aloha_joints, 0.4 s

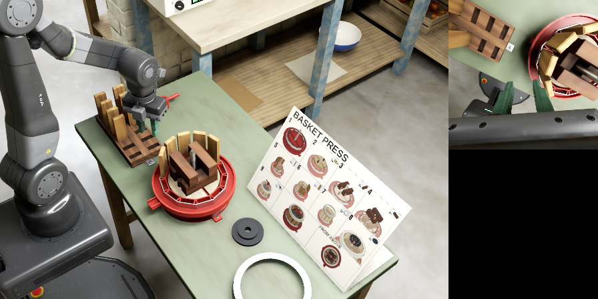R joints -18 17 114 0 49 -16, 385 35 209, 0 0 -100, 56 -83 0, 30. Torso joints 480. Base. Camera -5 -865 1210, 39 54 -75, 82 -58 1
[-0.307, 0.301, 1.983, 0.001, 0.854, -0.287, 0.27, 0.480, 0.000, 0.000, 0.000]

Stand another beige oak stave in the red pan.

[-0.616, 0.383, 1.956, -0.001, 0.804, 0.389, 0.27, 0.480, 0.000, 0.000, 0.000]
